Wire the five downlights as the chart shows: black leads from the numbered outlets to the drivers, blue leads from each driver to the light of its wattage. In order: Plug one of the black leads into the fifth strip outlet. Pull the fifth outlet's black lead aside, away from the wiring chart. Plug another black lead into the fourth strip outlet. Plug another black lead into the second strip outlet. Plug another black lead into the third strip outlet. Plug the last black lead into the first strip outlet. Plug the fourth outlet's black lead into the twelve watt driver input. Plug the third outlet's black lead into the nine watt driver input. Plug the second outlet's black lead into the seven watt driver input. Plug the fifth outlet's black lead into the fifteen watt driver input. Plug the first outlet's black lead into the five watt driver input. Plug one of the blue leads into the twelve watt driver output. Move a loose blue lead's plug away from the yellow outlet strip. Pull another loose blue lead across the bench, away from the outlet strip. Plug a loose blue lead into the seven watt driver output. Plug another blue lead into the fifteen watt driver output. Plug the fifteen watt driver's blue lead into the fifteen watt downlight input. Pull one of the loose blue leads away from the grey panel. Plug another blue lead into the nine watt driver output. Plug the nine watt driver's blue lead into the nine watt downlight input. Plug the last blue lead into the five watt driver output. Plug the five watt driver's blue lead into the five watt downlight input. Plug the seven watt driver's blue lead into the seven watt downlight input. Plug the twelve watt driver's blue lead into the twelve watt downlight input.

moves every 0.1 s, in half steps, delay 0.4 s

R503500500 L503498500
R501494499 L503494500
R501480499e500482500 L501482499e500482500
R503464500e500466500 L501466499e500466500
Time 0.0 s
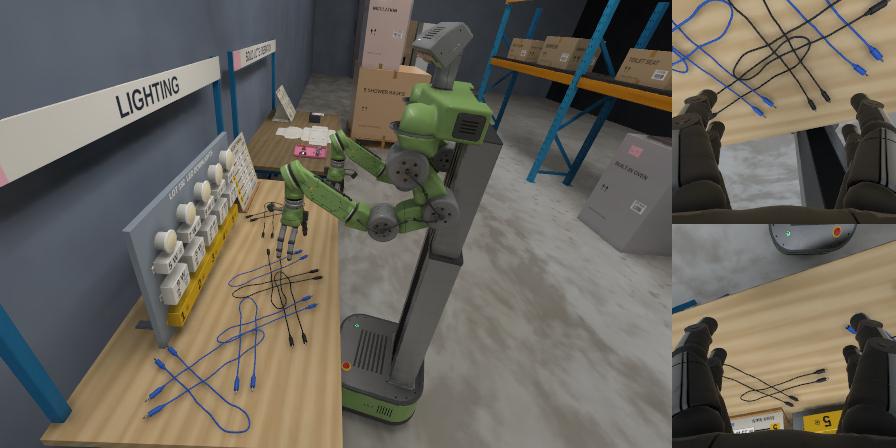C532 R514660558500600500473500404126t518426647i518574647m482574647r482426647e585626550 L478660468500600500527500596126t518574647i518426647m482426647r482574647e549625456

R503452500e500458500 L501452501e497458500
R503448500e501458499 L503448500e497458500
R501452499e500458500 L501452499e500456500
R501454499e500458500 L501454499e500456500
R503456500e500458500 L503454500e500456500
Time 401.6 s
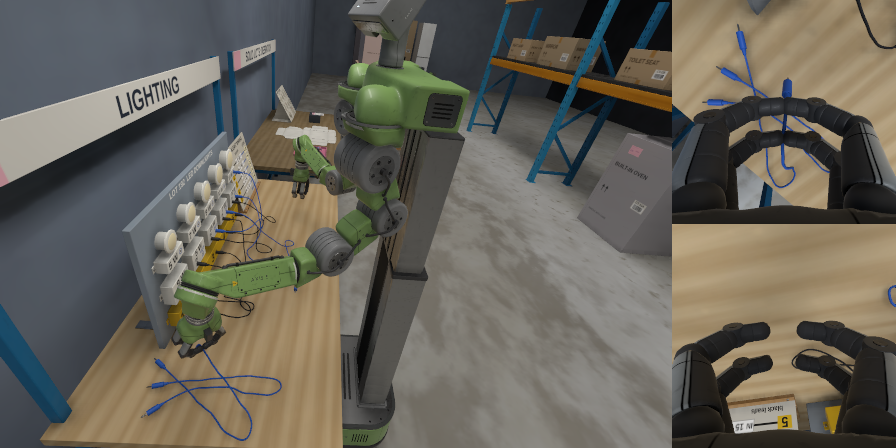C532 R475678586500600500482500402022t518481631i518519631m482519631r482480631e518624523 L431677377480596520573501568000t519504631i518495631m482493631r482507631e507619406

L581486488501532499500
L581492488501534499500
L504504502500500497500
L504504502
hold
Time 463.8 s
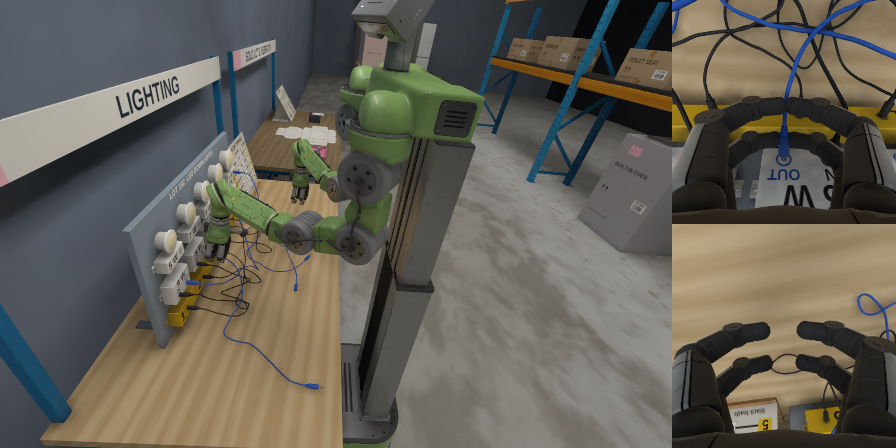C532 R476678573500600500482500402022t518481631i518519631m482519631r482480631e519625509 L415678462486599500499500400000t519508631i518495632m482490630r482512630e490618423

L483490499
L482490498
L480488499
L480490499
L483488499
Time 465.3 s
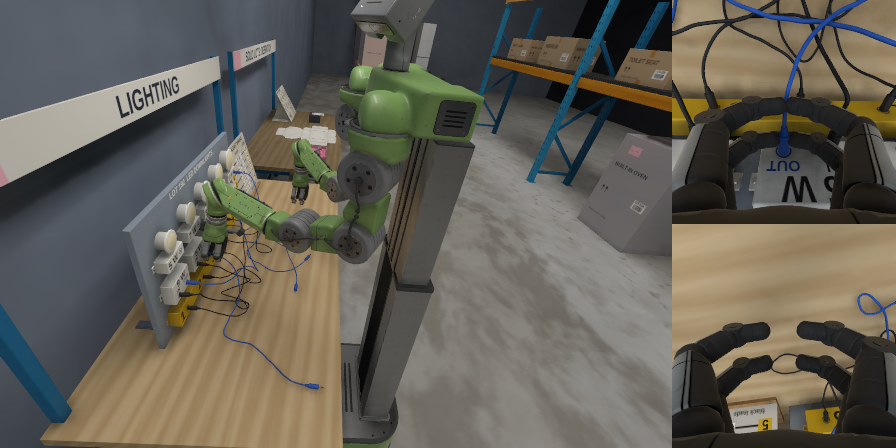C532 R476678573500600500482500402022t518481631i518519631m482519631r482480631e519625509 L413677462486599500499500400000t519508631i518495632m482489630r482512630e488617423

L504496499
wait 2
Li500523481r500479485
Lt499492492i500514488m500513491r500486491
Lt500503497i500498496m500501498r500498498
Lt500509499i500489499m500494500r500505500
Lt500509500i500487500m500493500r500506500
Lt500508502i500488502m500493501r500506501
Lt500503501i500495501m500496501r500503501
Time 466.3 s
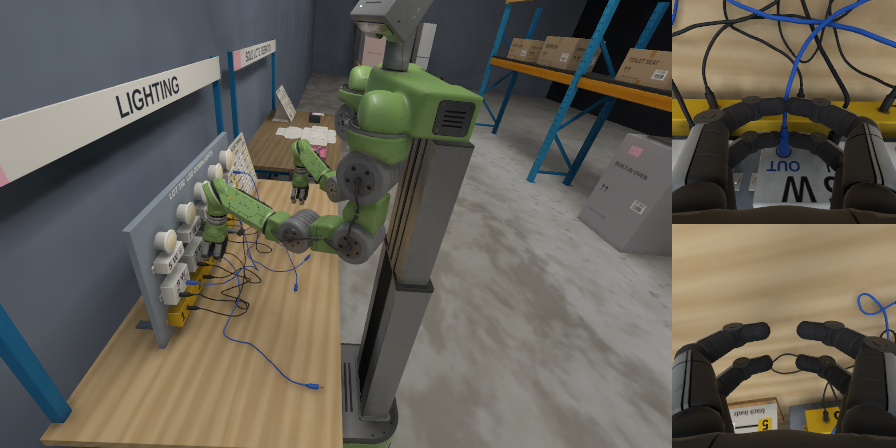C532 R476678573500600500482500402022t518481631i518519631m482519631r482480631e519625509 L413677462486599500499500400000t519508631i518495631m482489630r482512630e489617423

Lm500499500
L503492497t500499500
L509486498m500501500r500499500
L530482497500500497500
L554478497
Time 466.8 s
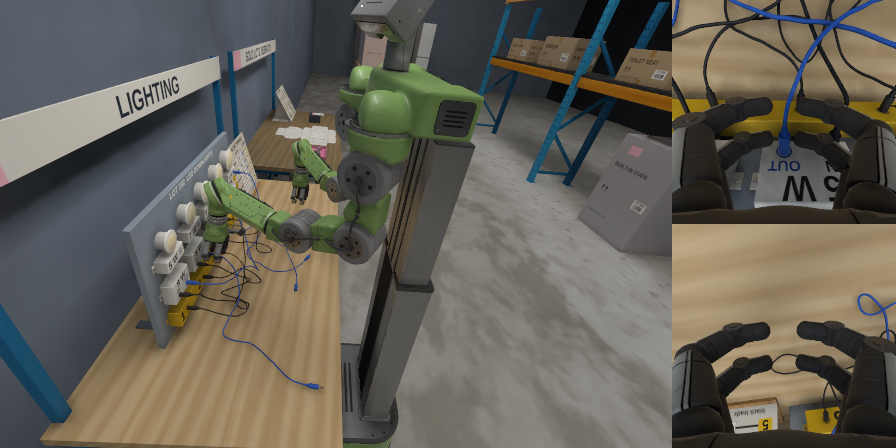C532 R476678573500600500482500402022t518481631i518519631m482519631r482480631e519625509 L414676462486599500499500400020t519518631i518482631m482482631r482518631e489617423

L581472491500498494500
L594466482500496492500
L580466454500494492500
L554470423501490489500
L521478402499484487500
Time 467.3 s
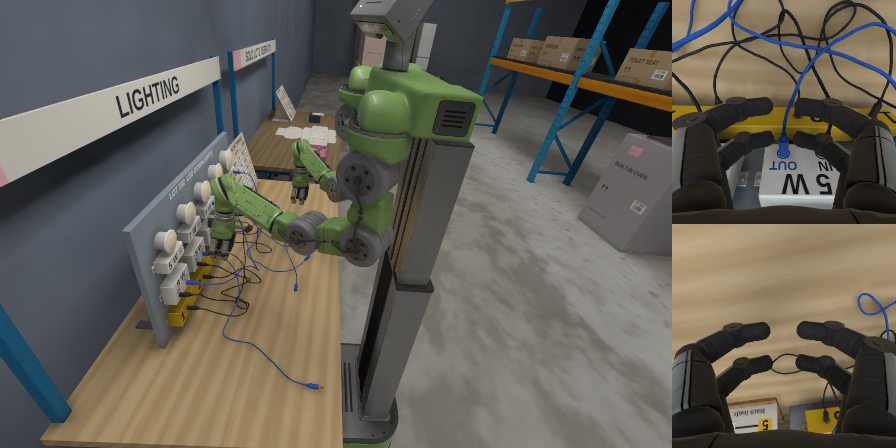C532 R476678573500600500482500402022t518481631i518519631m482519631r482480631e519625509 L422672462487599500499500400019t519517631i518482631m482483631r482517631e494617421

L494486392499480487500
L481494387499472490500
L481500387499462493500
L485504389499452496500
L489506391500444497500
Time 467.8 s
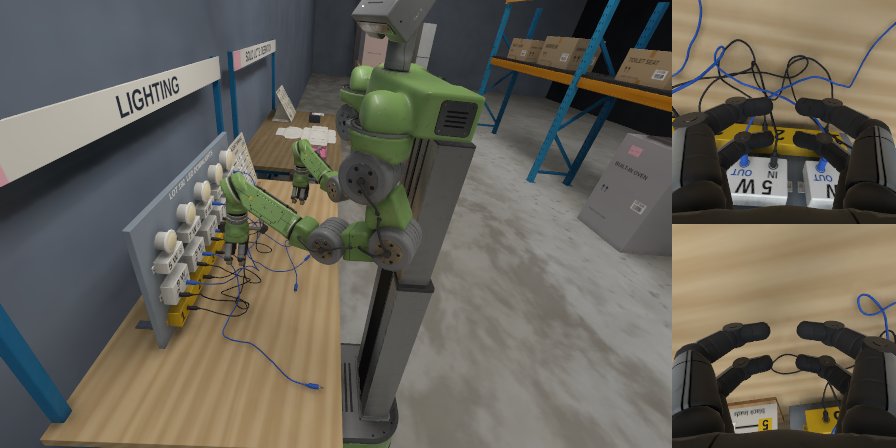C532 R476678573500600500482500402022t518481631i518519631m482519631r482480631e519625509 L436664444495600500509501400019t519517631i518482631m482483631r482517631e507615411

L492508393499438499500
L492510396497436500500
L496512398499438501500
L502514401499438501500
L510516404499436501500
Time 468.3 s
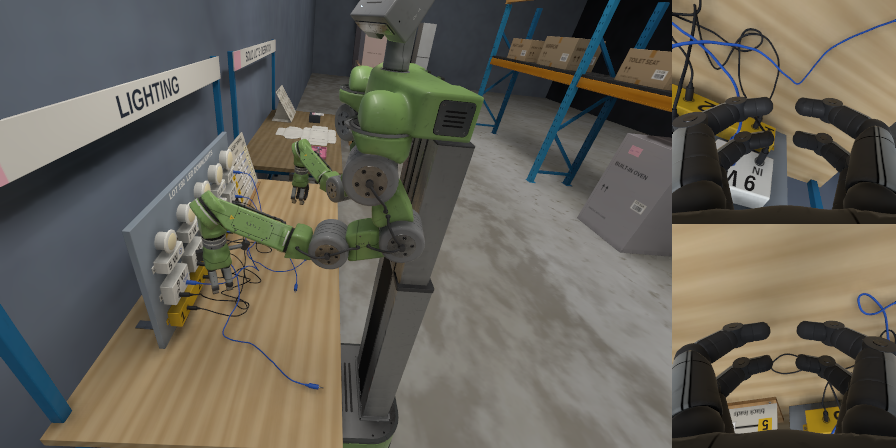C532 R476678573500600500482500402022t518481631i518519631m482519631r482480631e519625509 L432665414500600501550501413019t519517631i518482631m482483631r482517631e508612405

L520520406497438500500
L528524406497438500500
L532526408499438501500
L534526407499438501500
L534526407497438500500
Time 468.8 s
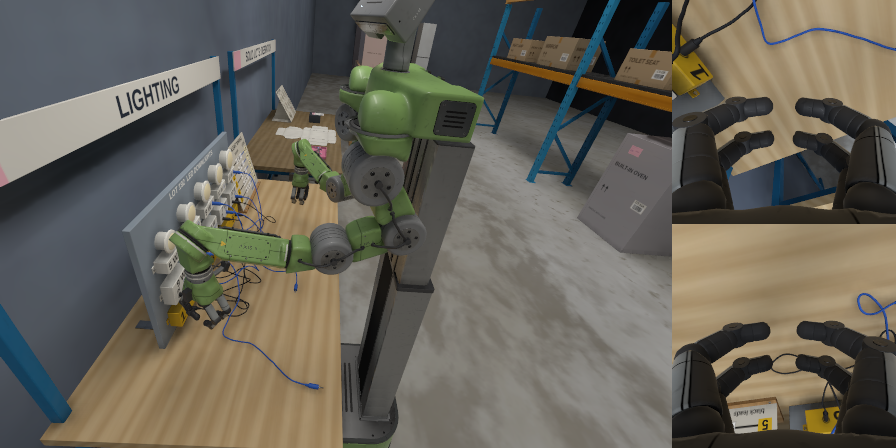C532 R476678573500600500482500402022t518481631i518519631m482519631r482480631e519625509 L432669387500600501590500457019t519517631i518482631m482483631r482517631e508612400

L533526405499438499500
L531524407499438499500
L529522414497444500500
L526520428497454500500
L519514447499466501500
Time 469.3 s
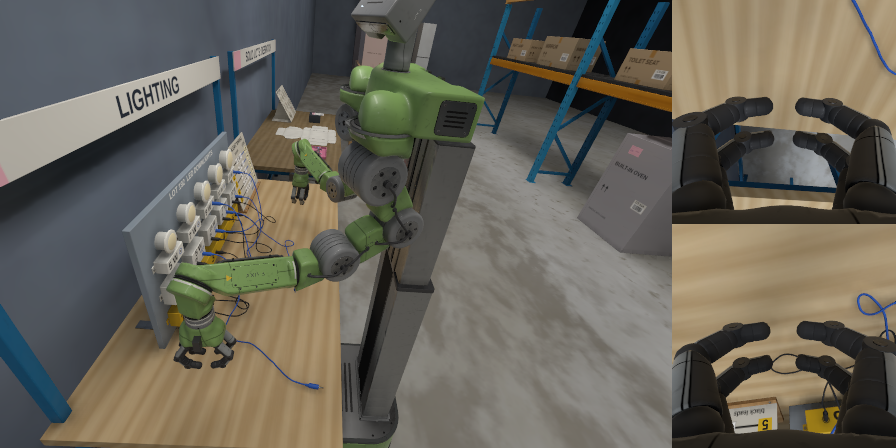C532 R476678573500600500482500402022t518481631i518519631m482519631r482480631e519625509 L440677362500600501599500515019t519517631i518482631m482483631r482517631e510614396

L513508467499478501500
L508502485497490500500
hold
hold
hold
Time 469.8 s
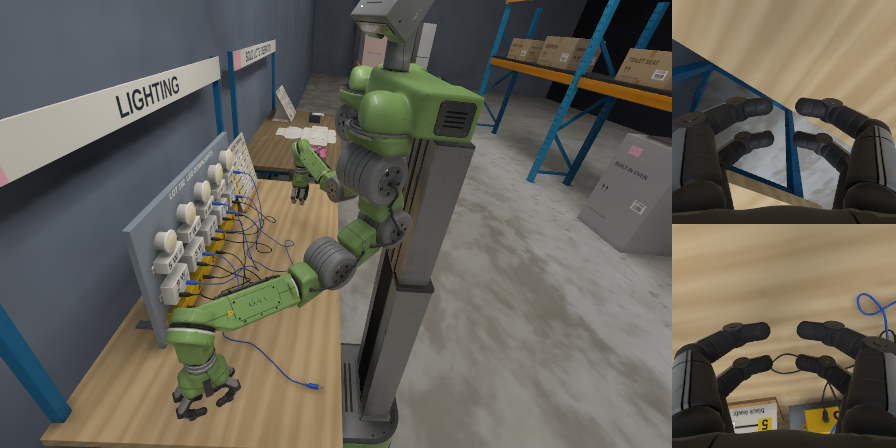C532 R476678573500600500482500402022t518481631i518519631m482519631r482480631e519625509 L447682342500600501583499555019t519517631i518482631m482483631r482517631e508614389

hold
hold
L501500501
hold
L500500500
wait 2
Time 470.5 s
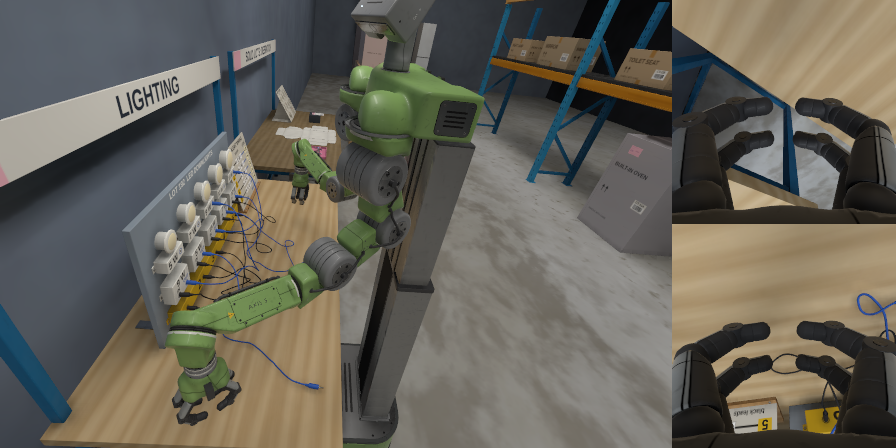C532 R476678573500600500482500402022t518481631i518519631m482519631r482480631e519625509 L447682341500600500582500557019t519517631i518482631m482483631r482517631e507614389

hold
B499497500
B494489500
B488477500
B482465500
B478456500
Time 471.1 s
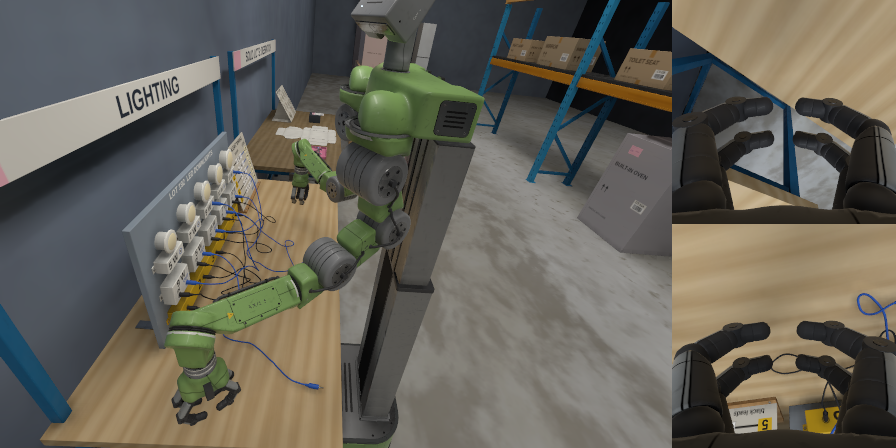C532 R476678573500600500482500402022t518481631i518519631m482519631r482480631e519625509 L447682341500600500582500557019t519517631i518482631m482483631r482517631e507615389

B474450500
B473446499
B473446499
B474449500
L499502496 B477455500
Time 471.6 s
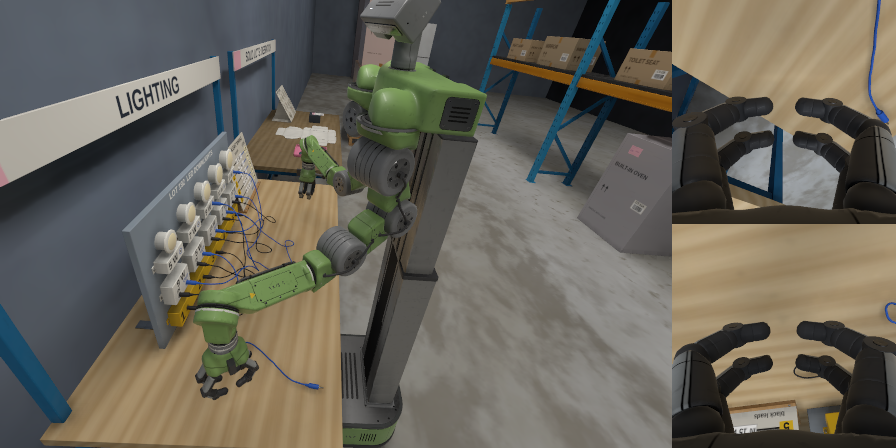C532 R485677590500600500482500402022t518481631i518519631m482519631r482480631e526625524 L456682358500600500582500557019t519517631i518482631m482483631r482517631e515614403

B481463500
B486474500
B492485500
hold
hold
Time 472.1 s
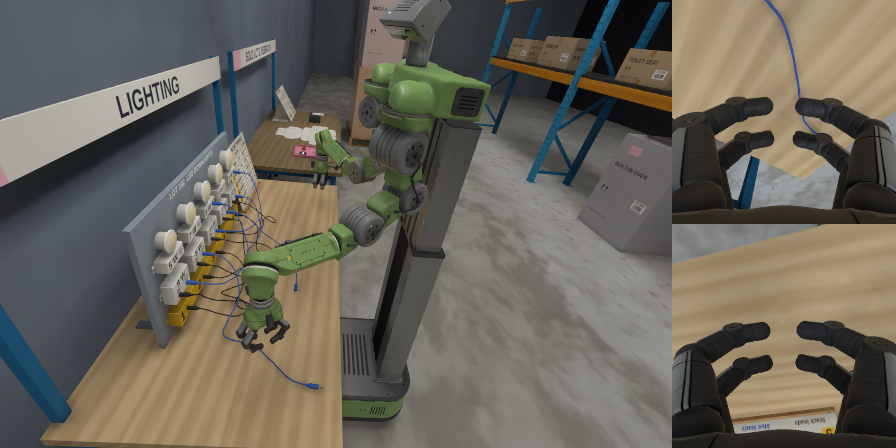C532 R499678618500600500482499402022t518481631i518519631m482519631r482480631e540625552 L470682387500600500582500557019t519517631i518482631m482483631r482517631e529615431

hold
hold
hold
hold
hold
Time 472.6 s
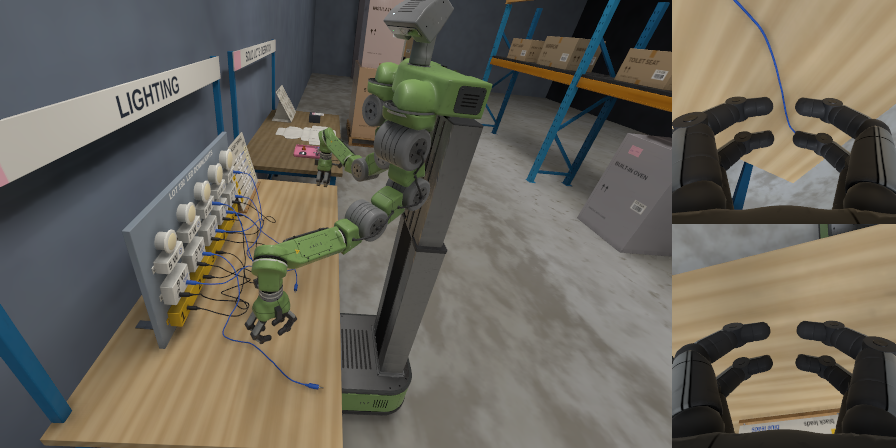C532 R502677622500600500482500402022t518481631i518519631m482519631r482480631e544625559 L472682391500600500582500557019t519517631i518482631m482483631r482517631e533615439

hold
hold
hold
L515512489500488500500t500502500i500499500m500498500r500502500
L532524479500472500500
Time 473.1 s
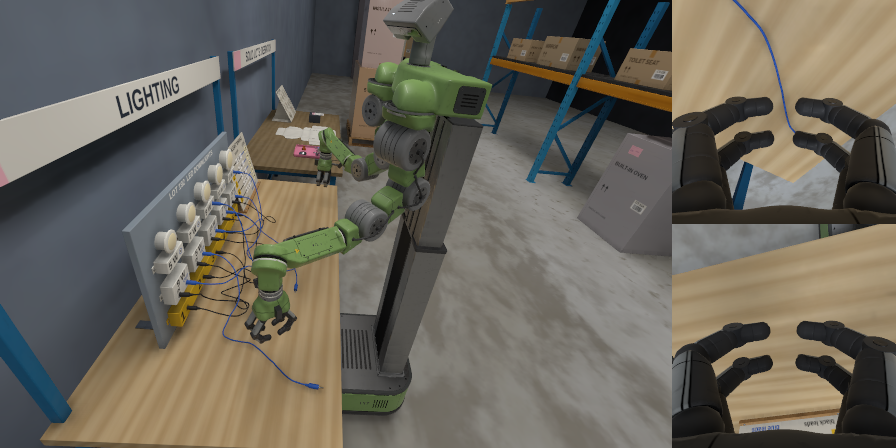C532 R502678623500600500482500402022t518481631i518519631m482519631r482480631e544625559 L472682392500600500582500557019t519517631i518482631m482483631r482517631e533615439

L550538465500456500500
L563548456500446500500
L569554451500440500500
L566554451499440501500
L560548456497446500500
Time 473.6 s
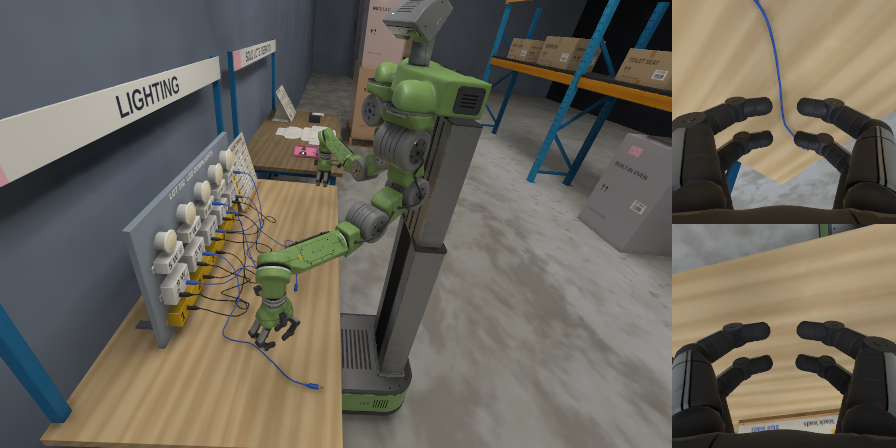C532 R501678623500600500482500402022t518481631i518519631m482519631r482480631e544625559 L476686388500600500573500568021t519519631i518482631m482481631r482518631e534615439

L553540463497456500500
L538528473497468500500
L525518483499480499500
L512506492500490500500
L504500499
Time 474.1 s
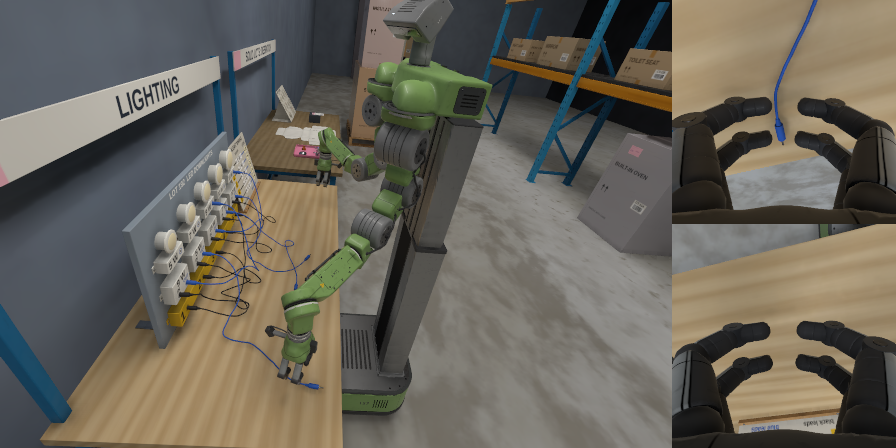C532 R502678623500600500482500402022t518481631i518519631m482519631r482480631e544625559 L493700376500600501528499596022t519519631i518481631m482481631r482519631e537619436

hold
hold
L500508500497500500500
L500518500
L500526500
L500528500500498500500
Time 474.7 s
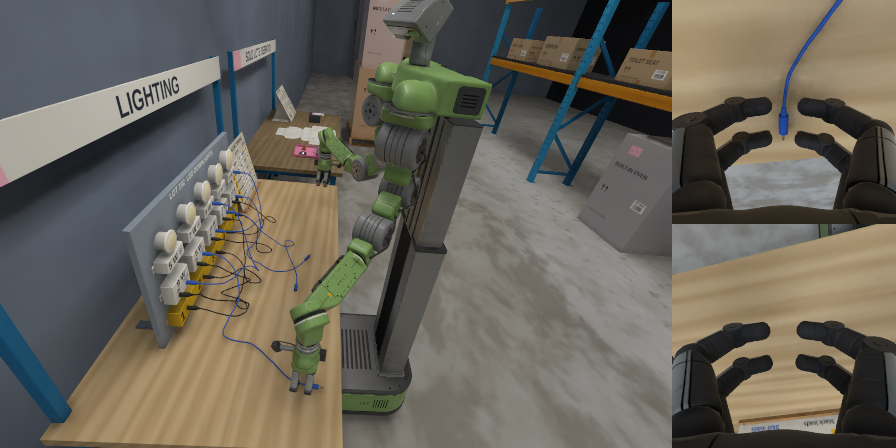C532 R502678623500600500482500402022t518481631i518519631m482519631r482480631e544625559 L498704372500600501515499599022t519519631i518481631m482481631r482519631e538620434

L500526500
L501522501
L501516499499500501500
L503512500
L501506501
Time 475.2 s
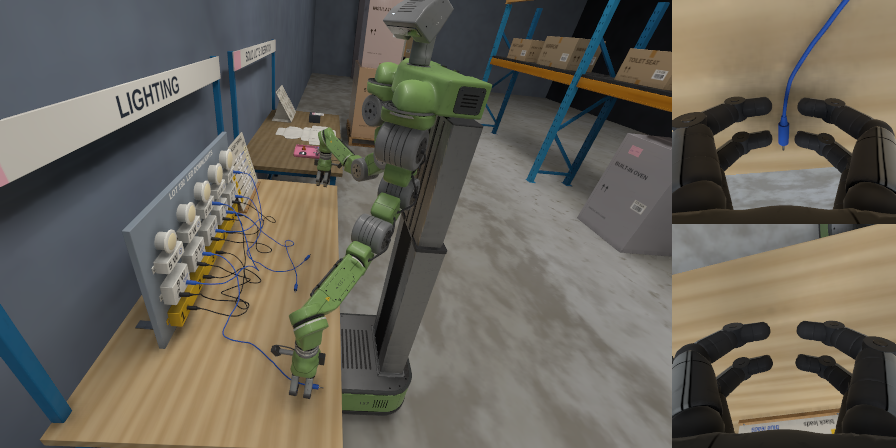C532 R502678623500600500482500402022t518481631i518519631m482519631r482480631e544625559 L498709372500600500514500599022t519519631i518481631m482481631r482519631e538622434

L501504501
Li500499500
hold
Lt500497500i500503500m500503500r500498500
Lt500495500i500505500m500505500r500495500
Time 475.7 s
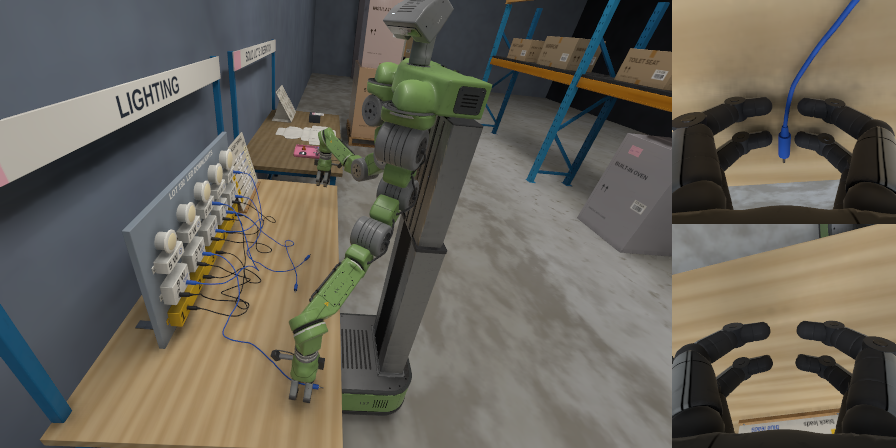C532 R502678623500600500482500402022t518481631i518519631m482519631r482480631e544625559 L498713372500600499514501599021t519519630i518481631m482481631r482519630e537623433

hold
Lt500497500i500505500m500505500r500496500
Lt500498500i500505500m500505500r500496500
Lt500498501r500496501
Lt500497500i500504500m500499500r500500501
Lt500497500i500504500m500499500
Lt500496500i500505500r500501500
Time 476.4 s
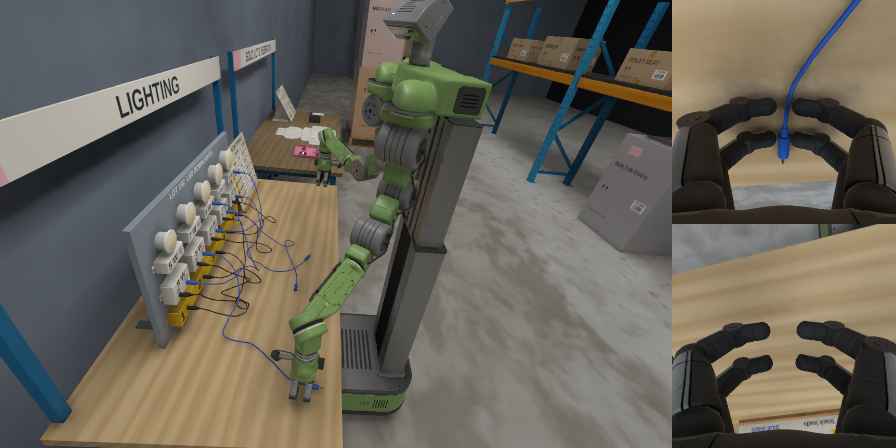C532 R502678623500600500482500402022t518481631i518519631m482519631r482480631e544625559 L497713372500600499514501599011t519514630i518487630m482486630r482514630e537624433

Lt500496500
Li500505500
Lt500496500i500505500
hold
Lt500500499i500501500m500501500r500499500
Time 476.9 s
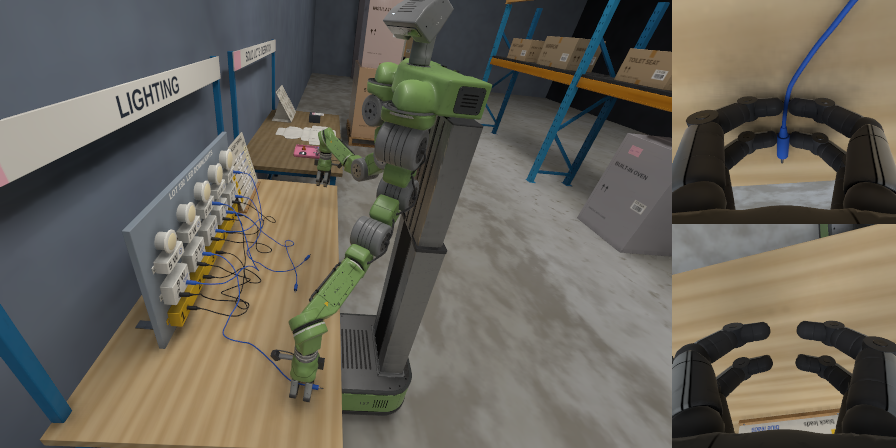C532 R502678623500600500482500402022t518481631i518519631m482519631r482480631e544625559 L497713372500600499514501599002t519510630i518492630m482486630r482513630e537624433

Lt500494496i500510494m500510495r500490495
Lt500489492i500518487m500518489r500482489
L503502503t500485489i500523482m500522485r500478485
L503494500i500522484
L501486499499500499500r500480487
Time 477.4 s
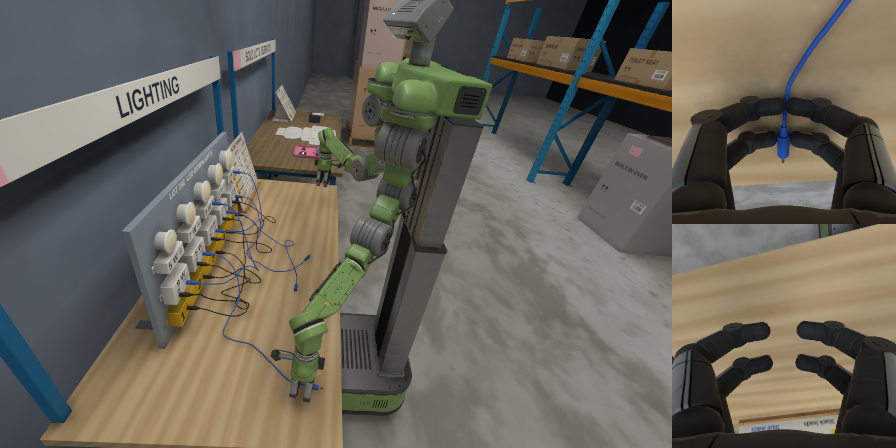C532 R502678623500600500482500402022t518481631i518519631m482519631r482480631e544625559 L497713372500600499514501599000t519509631i518493631m482486631r482514631e537624433

L501476499t499487492
L501470501
L501470501
L501476501t500487491m500521487r500479487
L501486499
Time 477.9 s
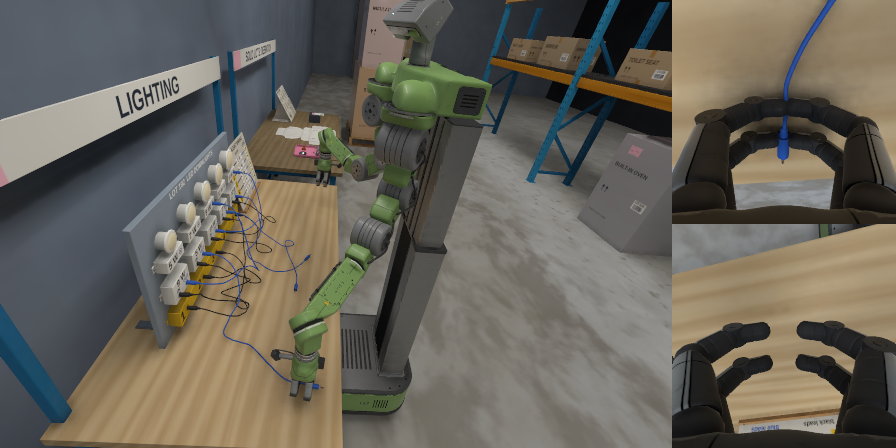C532 R501678623500600500482500402022t518481631i518519631m482519631r482480631e544625559 L498712372500600499514501599000t519506629i518497629m482489629r482511629e537623433

hold
L501498499
Lm500521486
L500496500500502500500
L493480501500512500500
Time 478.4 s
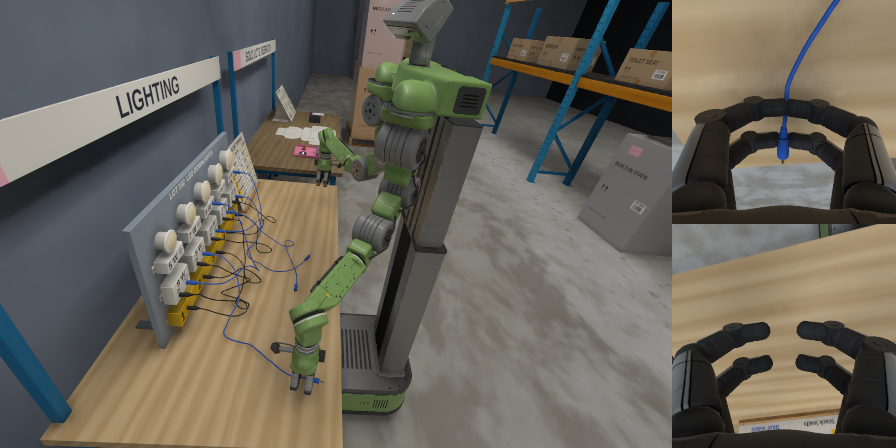C532 R502678623500600500482500402022t518481631i518519631m482519631r482480631e544625559 L498705372500600499514501599000t518506629i518497629m482489629r482511629e538621435

L484460501501526501500
L474438502501542501500
L466422501500554500500
L459420505500558500500
L456424511503558500500
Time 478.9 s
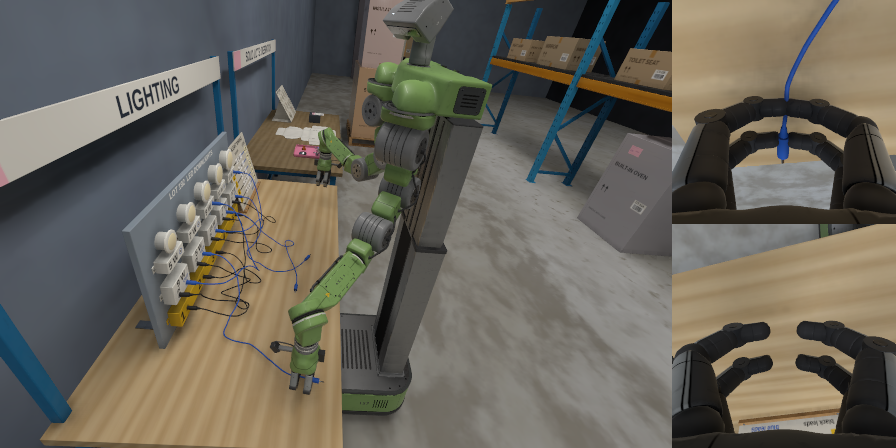C532 R502678623500600500482500402022t518481631i518519631m482519631r482480631e544625559 L497704372501600499518501598000t518506629i518496629m482489629r482511629e538621435

L454430518503560500500
L452438522501560499500
L449446527501558499500
L446450530503558500500
L445452531501558501500
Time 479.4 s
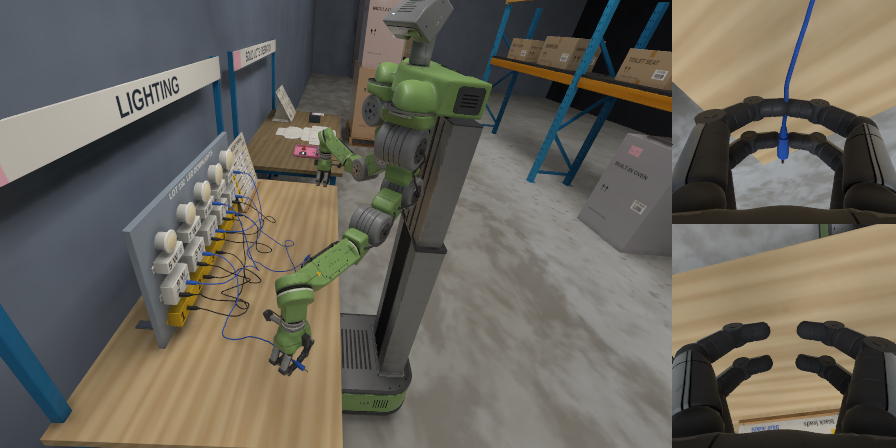C532 R502678623500600500482500402022t518481631i518519631m482519631r482480631e544625559 L487684374499600499562501579000t518506629i518496629m482489629r482511629e535615434

L447456534500558500500
L447456534500560500500
L449456533500560500500
L452458533500558500500
L454460536500558500500
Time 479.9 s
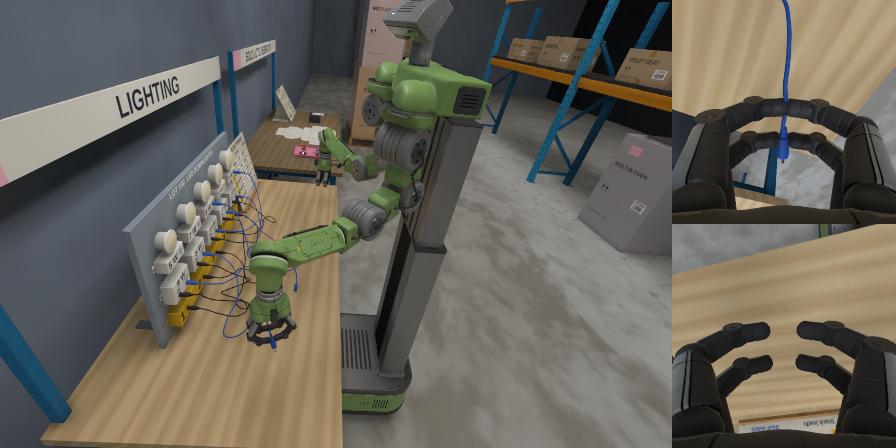C532 R501678623500600500482500402022t518481631i518519631m482519631r482480631e544625559 L472670381499600500594501533000t518506629i518496629m482489629r482511629e529610433

L460464542499558501500
L464466546499558501500
L468468551497558503500
L471470554497558503500
L478472558497558503500
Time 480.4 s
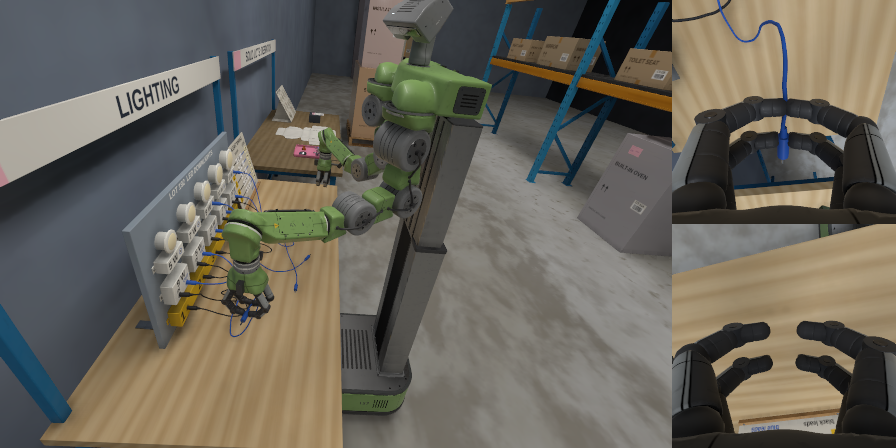C532 R501678623500600500482500402022t518481631i518519631m482519631r482480631e544625559 L457657392500600499596500472000t518506629i518496629m482489629r482511629e521605434

L479474560496558504500
L480476561497558506500
L479478560500558506500
L472480558500558506500
L459484556498556507500
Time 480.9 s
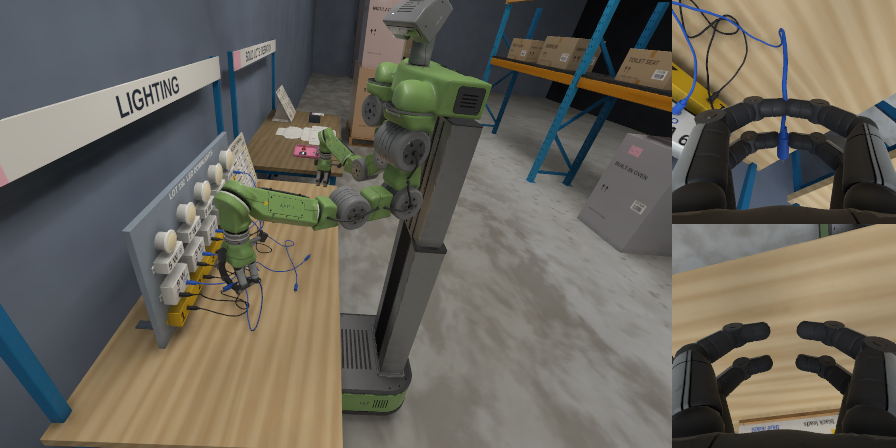C532 R501678623500600500482500402022t518481631i518519631m482519631r482480631e544625559 L449650405496600496570500429000t518506629i518496629m482489629r482511629e519604438

L437496550498550507500
L419508539500540506500
L420516522501526504500
L432516508500512503500
L453512502500504503500
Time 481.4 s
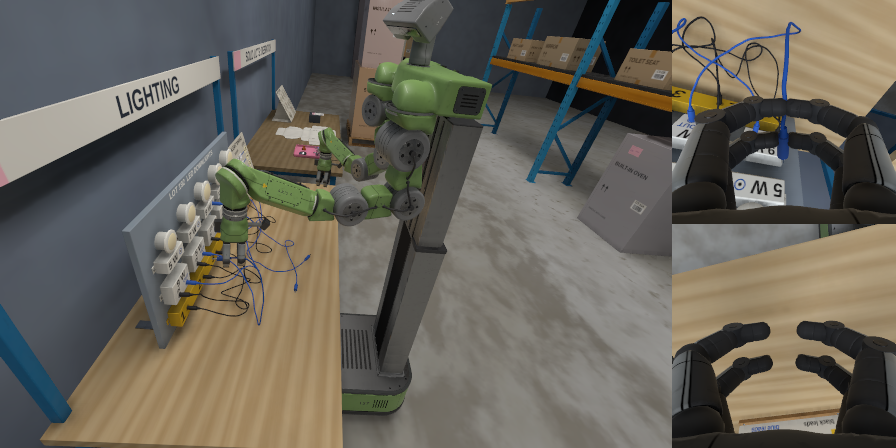C532 R502678623500600500482500402022t518481631i518519631m482519631r482480631e544625559 L438644423488599498517500401000t518506629i518496629m482489629r482511629e515605443

L473506500
L489502499501500504500
hold
hold
Le497524500
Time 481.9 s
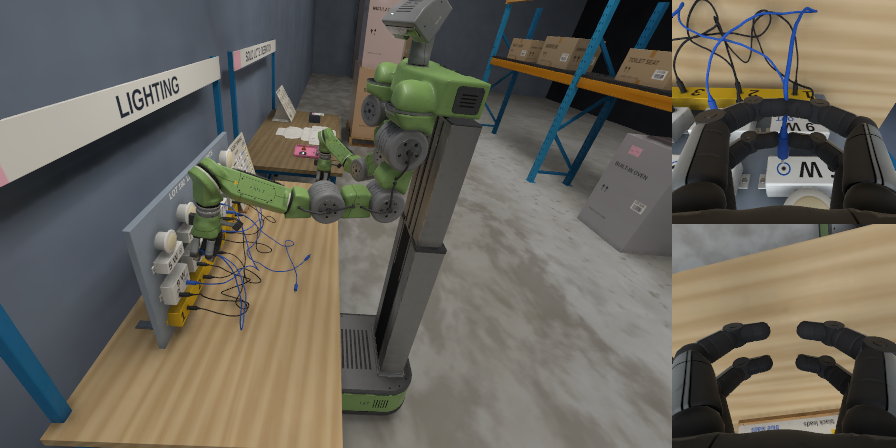C532 R501678623500600500482500402022t518481631i518519631m482519631r482480631e544625559 L421648427487599500499500400000t518506629i518496629m482489629r482511629e503604443

hold
hold
Le499512501
hold
hold
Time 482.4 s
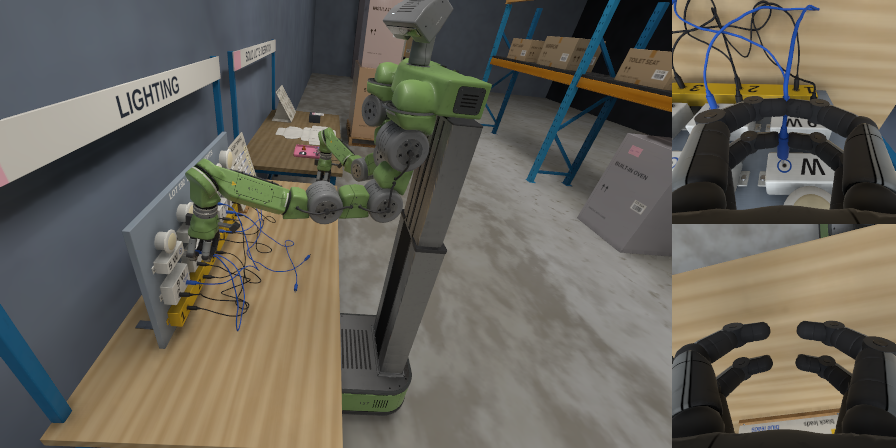C532 R502678623500600500482500402022t518481631i518519631m482519631r482480631e544625559 L419648428486599500499500400000t518506629i518496629m482489629r482511629e501605442

hold
L501500499
L499502499499498499500
L496502498
L496500498
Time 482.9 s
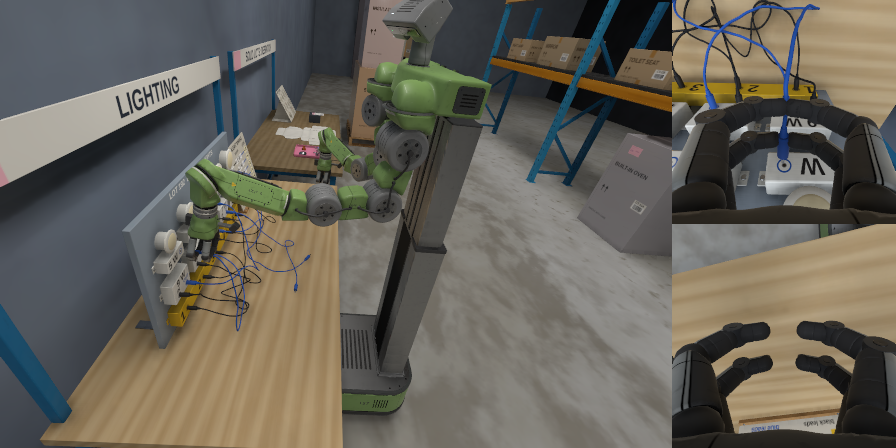C532 R502678623500600500482500402022t518481631i518519631m482519631r482480631e544625559 L419648427485599500499500400000t518506629i518496629m482489629r482511629e501606442

L496498498
L494498500
L494498500
L494498500
L494498500
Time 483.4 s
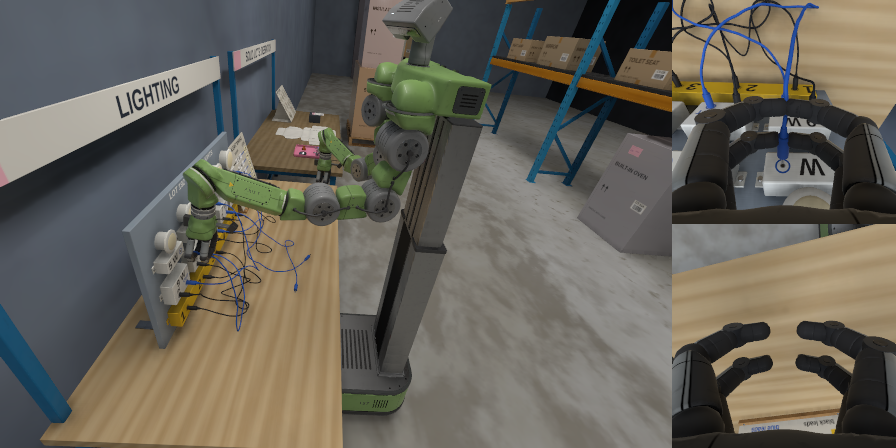C532 R501678623500600500482500402022t518481631i518519631m482519631r482480631e544625559 L418649427486599500500500400000t518506629i518496629m482489629r482511629e500606442

L494494500
L494490500
L494490500
L493492501
L490492501
